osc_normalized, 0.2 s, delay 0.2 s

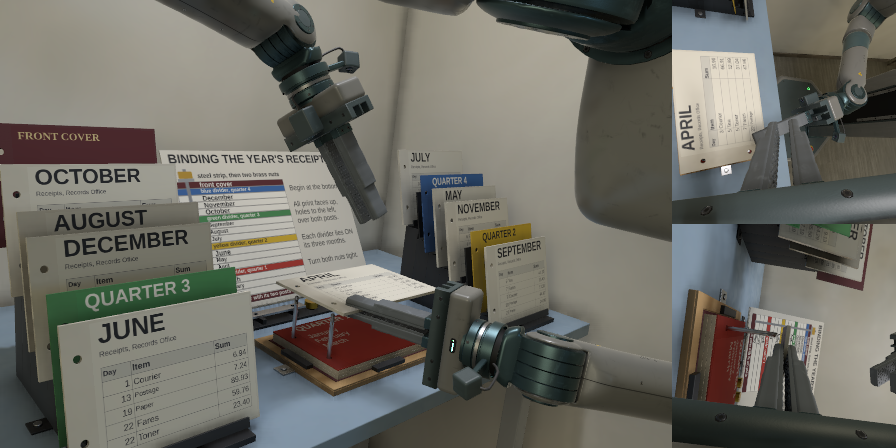R 413 110 105, 92 38 0, 0 0 100, 4. L 417 102 240, -36 -40 -84, -89 -13 44, 14. Base. Camera -177 580 383, 80 -57 -21, -56 -82 10

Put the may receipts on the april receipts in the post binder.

[0.001, 0.000, -0.025, 0.000, 0.000, 0.000, 1.00, 0.111, -0.174, 0.044, -0.037, -0.046, 0.021, 0.79, 0.000, 0.000, 0.000]
